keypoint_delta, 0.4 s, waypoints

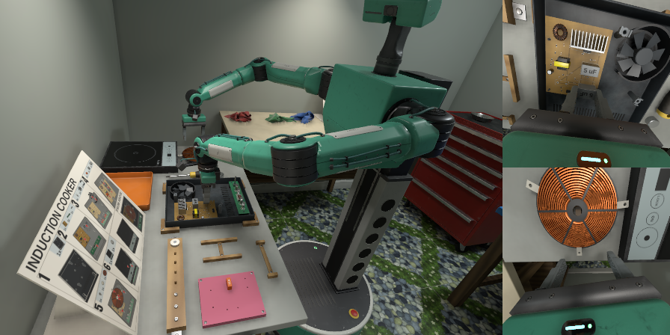R -231 593 1264, 0 100 0, -91 0 -40, 80. L -95 600 785, 1 100 0, -25 0 97, 33. Base. Camera 661, 6 50 86, 99 -12 0

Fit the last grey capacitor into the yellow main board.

R500500500 L500516500503500490498500509
